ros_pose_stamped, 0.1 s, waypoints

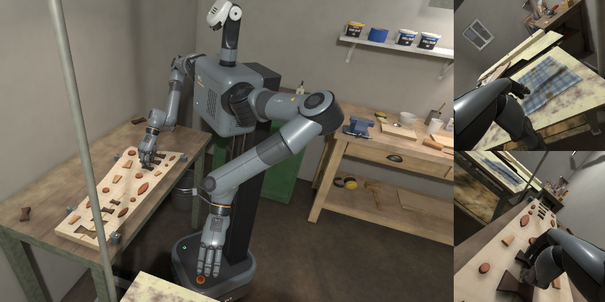R 313 -193 897, 0 0 -100, 74 67 0, 22, tips 17 28 123, 25 66 124, 6 66 124, -13 40 65. L 322 456 984, 1 0 -100, -60 -80 0, 96, tips 17 13 122, 29 -106 123, 6 -107 125, -18 -107 121. Base. Camera 610 933 1725, -46 -71 -54, -87 48 11
right_pose: {position: {x: 0.3129, y: -0.1928, z: 0.8966}, orientation: {x: 0.408, y: 0.913, z: 0.001, w: 0.000}}
right_gripper: {position: 0.0217}
right_thumb: {thumb_x: 0.0172, thumb_y: 0.0279, thumb_z: 0.1229}
right_index: {index_x: 0.0252, index_y: 0.0660, index_z: 0.1243}
right_middle: {middle_x: 0.0056, middle_y: 0.0661, middle_z: 0.1244}
right_ring: {ring_x: -0.0131, ring_y: 0.0400, ring_z: 0.0654}
left_pose: {position: {x: 0.3222, y: 0.4558, z: 0.9844}, orientation: {x: -0.949, y: 0.314, z: -0.003, w: 0.001}}
left_gripper: {position: 0.0960}
left_thumb: {thumb_x: 0.0169, thumb_y: 0.0126, thumb_z: 0.1220}
left_index: {index_x: 0.0291, index_y: -0.1060, index_z: 0.1235}
left_middle: {middle_x: 0.0056, middle_y: -0.1069, middle_z: 0.1246}
left_ring: {ring_x: -0.0180, ring_y: -0.1070, ring_z: 0.1210}
base: {forward: 0.0000, left: 0.0000, turn_left: 0.000}

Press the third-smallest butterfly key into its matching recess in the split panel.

right_pose: {position: {x: 0.3130, y: -0.1928, z: 0.8887}, orientation: {x: 0.408, y: 0.913, z: 0.001, w: 0.000}}
right_gripper: {position: 0.0219}
right_thumb: {thumb_x: 0.0172, thumb_y: 0.0272, thumb_z: 0.1235}
right_index: {index_x: 0.0252, index_y: 0.0662, index_z: 0.1243}
right_middle: {middle_x: 0.0056, middle_y: 0.0655, middle_z: 0.1244}
right_ring: {ring_x: -0.0133, ring_y: 0.0401, ring_z: 0.0658}
left_pose: {position: {x: 0.3232, y: 0.4551, z: 0.9847}, orientation: {x: -0.948, y: 0.318, z: -0.003, w: 0.002}}
base: {forward: 0.0001, left: 0.0000, turn_left: 0.000}
